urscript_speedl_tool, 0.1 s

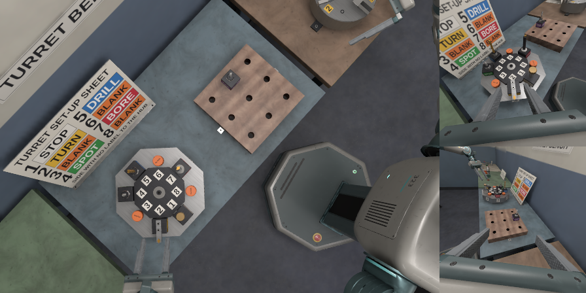R 356 935 421, -75 57 -34, -41 0 91, 128. L -186 1043 -226, -3 76 65, 100 -1 5, 61. Camera 1221, 1 100 6, 100 -1 0

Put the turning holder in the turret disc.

speedl(in_tool([0.001, -0.003, -0.002, 0.00, 0.00, 0.00]), a=5) # right
rq_move(0) # right
speedl(in_tool([0.026, 0.005, -0.128, 0.00, 0.00, 0.00]), a=5) # left
rq_move(134) # left
